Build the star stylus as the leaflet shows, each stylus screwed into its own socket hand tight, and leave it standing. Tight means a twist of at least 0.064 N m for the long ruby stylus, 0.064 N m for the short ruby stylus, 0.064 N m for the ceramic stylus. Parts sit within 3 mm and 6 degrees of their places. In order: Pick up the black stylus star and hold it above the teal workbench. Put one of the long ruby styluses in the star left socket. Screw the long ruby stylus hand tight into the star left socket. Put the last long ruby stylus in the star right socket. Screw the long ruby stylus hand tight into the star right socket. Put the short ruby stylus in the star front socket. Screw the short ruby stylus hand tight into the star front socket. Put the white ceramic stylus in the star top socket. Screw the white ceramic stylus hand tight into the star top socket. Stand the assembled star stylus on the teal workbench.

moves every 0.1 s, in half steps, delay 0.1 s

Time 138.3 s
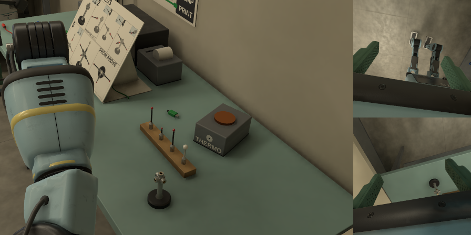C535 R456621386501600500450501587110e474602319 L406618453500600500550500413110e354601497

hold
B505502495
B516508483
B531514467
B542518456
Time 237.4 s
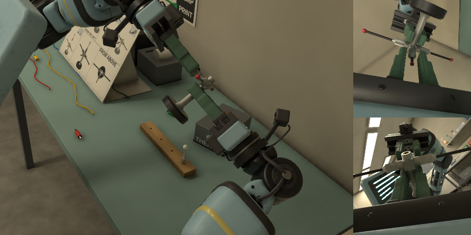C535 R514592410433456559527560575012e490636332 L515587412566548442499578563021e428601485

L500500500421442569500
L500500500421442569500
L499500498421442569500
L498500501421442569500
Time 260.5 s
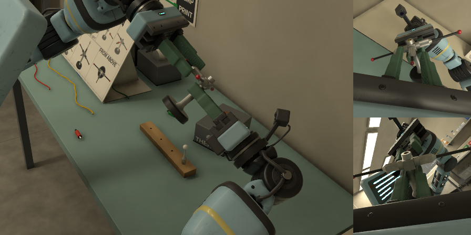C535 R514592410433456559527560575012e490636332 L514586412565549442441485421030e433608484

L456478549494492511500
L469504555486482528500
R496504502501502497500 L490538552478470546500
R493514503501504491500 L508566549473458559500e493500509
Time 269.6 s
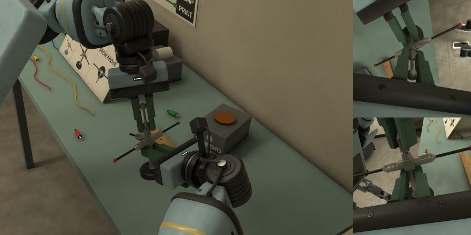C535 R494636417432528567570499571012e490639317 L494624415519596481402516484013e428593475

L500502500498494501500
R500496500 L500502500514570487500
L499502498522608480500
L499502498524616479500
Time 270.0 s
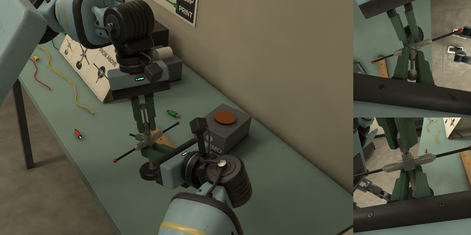C535 R494636417432528567570499571012e490639317 L494624415519596481403516484013e428593475

L499502498524618479500
L499504498523618477500e508514503
L500504500523618477500
L498502501524618479500
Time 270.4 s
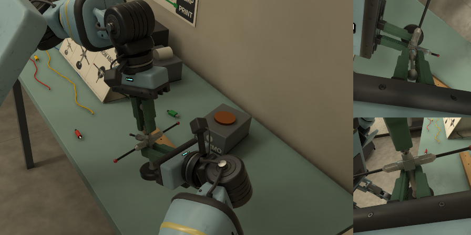C535 R494636417432528567570499571012e490639317 L494624415518596481429526565013e431597475

L498502501524618479500
L499504498524618479500
L500504500524620479500
L500504500524620479500
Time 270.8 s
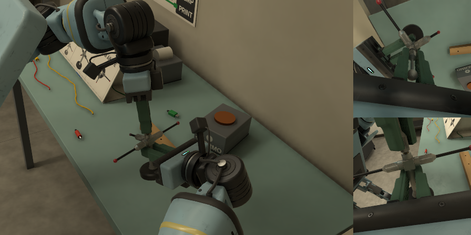C535 R494636417432528567570499571012e490639317 L494624416518597482508517598013e433601476

L500502500524618479500
L500502500524618479500
L500504500524618479500
L500504500524618479500
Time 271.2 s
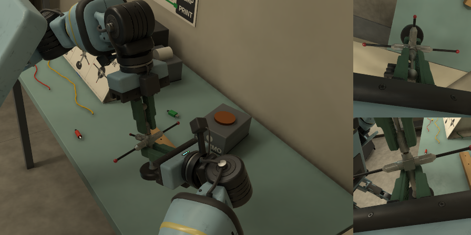C535 R494636417432528567570499571012e490639317 L494624416518597482588492548013e435605475

L500504500524618479500
L500502500524618479500
R500498500500500500500 L500502500524618479500
L500502500524618479500e503508501
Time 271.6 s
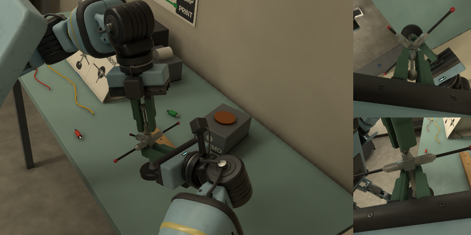C535 R494636417432528567570499571012e490639317 L494624416519597482594477473013e436607475

L500502500524618479500
L499502498524618479500
L499502498524616479500
L499498498524612479500
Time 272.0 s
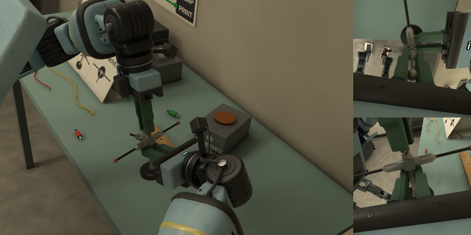C535 R494636417432528567570499571012e490638317 L494624416519596482534476409013e437609475

L500496500522612480500
L498494501522608480500
R500500500 L498494501514572487500
L498496501507530495500
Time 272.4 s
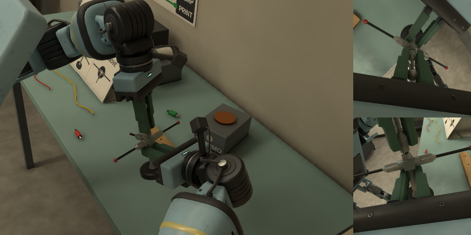C535 R494636417432528568570499571012e490638317 L494624416519596481453492412013e438610474

hold
hold
L500496500489452509515e487474506
L498496501479404518508
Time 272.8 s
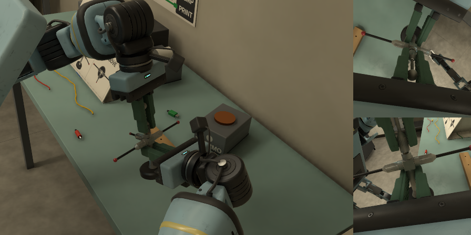C535 R494636417432528567570499571012e490638317 L494624416519596482441496419013e438610474

L498496501476384521500
L500502500477384523500
L500502500477384523500e492486501
L500502500476384521500
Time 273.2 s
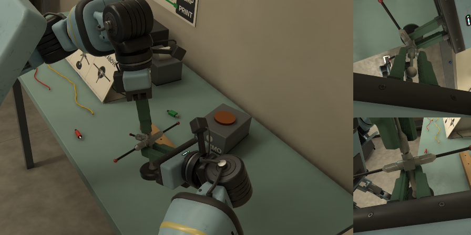C535 R494636417432528567570499571012e490638317 L494623416519596481517478404021e436606475

L498498501476384521500
L498500501477384523500
L500500500476384521500
L500500500478386520500e490484502
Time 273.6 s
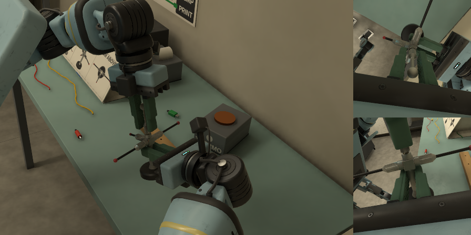C535 R494636417432528567570499571012e490638317 L494624416518597482591476466021e434603476

L498500501478390520500
L500500500479396518500
L500500500478394520500
L500500500476388521500
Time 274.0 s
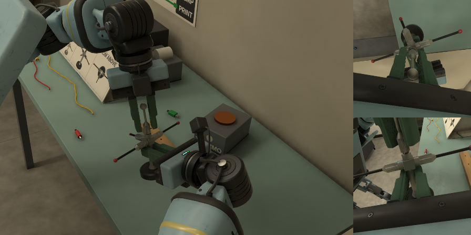C535 R494636417432528567570499571012e490638317 L494624416519597482592489537021e433600476

L500500500476384521500
L500498500478384520500
L500498500476384521500
L500500500476386521500
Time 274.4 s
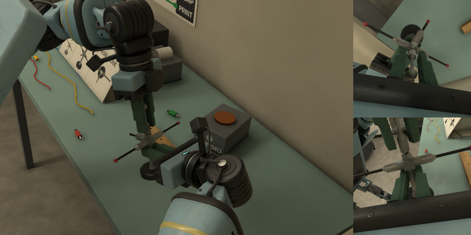C535 R494636417432528567570499571012e490638317 L494623416519597482533511594021e431597476

L498500501477384523500
L500500500477384523500
L500500500478386520500
L500500500478386520500e484476494
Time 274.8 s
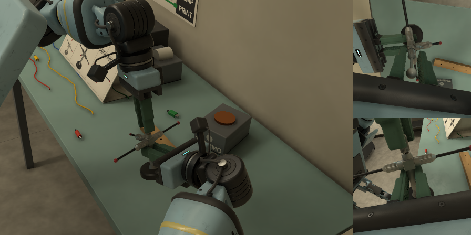C535 R494636417432528567570499571012e490638317 L494623416518597481448526582021e429594475

L500498500476384521500
L500498500476384521500
L498500501477384523500
L498500501478388520489
